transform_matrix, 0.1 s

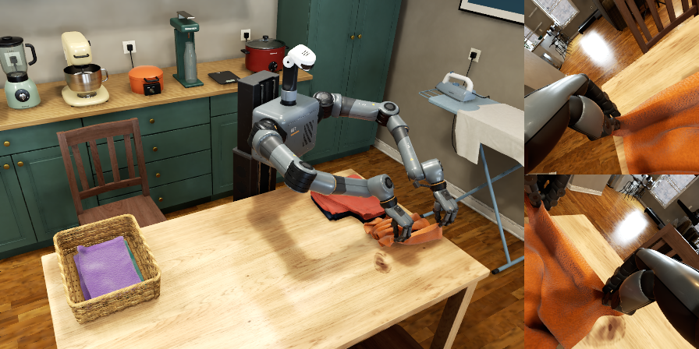R 637 -46 852, 2 -1 -100, 100 -6 2, 1, tips 17 36 124, 24 53 125, 6 55 126, -13 47 121. L 730 147 851, 3 0 -100, -95 32 -3, 0, tips 16 -39 123, 24 -53 125, 6 -52 125, -13 -47 121. Base. Camera 1009 -1410 1915, -52 67 -53, 78 62 3
right matrix: 0.060 0.998 0.024 0.637 0.998 -0.060 -0.008 -0.046 -0.006 0.024 -1.000 0.852; gripper: 0.001; thumb: 0.017 0.036 0.124; index: 0.024 0.053 0.125; middle: 0.006 0.055 0.126; ring: -0.013 0.047 0.121
left matrix: -0.317 -0.948 0.027 0.730 -0.948 0.317 0.000 0.147 -0.009 -0.025 -1.000 0.851; gripper: 0.000; thumb: 0.016 -0.039 0.123; index: 0.024 -0.053 0.125; middle: 0.006 -0.052 0.125; ring: -0.013 -0.047 0.121
base: 0.000 0.000 0.000

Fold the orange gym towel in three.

right matrix: 0.071 0.997 0.031 0.642 0.997 -0.071 -0.008 -0.050 -0.006 0.032 -0.999 0.877; gripper: 0.000; thumb: 0.022 0.072 0.106; index: 0.022 0.032 0.115; middle: 0.006 0.043 0.119
left matrix: -0.318 -0.948 0.030 0.735 -0.948 0.318 -0.003 0.143 -0.007 -0.029 -1.000 0.876; thumb: 0.021 -0.070 0.107; index: 0.022 -0.033 0.115; middle: 0.006 -0.040 0.119
